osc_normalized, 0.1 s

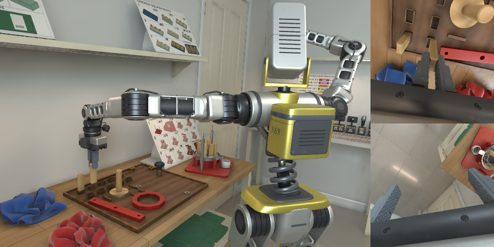R 378 -244 518, 0 0 -100, 0 100 0, 110. L 265 665 143, 0 1 -100, -75 -66 -1, 11. Base. Camera -788 583 522, 95 -26 -20, -26 -97 4

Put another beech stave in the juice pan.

[0.000, 0.000, 0.000, 0.000, 0.000, 0.000, -1.00, 0.064, -0.109, 0.080, -0.003, 0.004, 0.031, 1.00, 0.000, 0.000, 0.000]
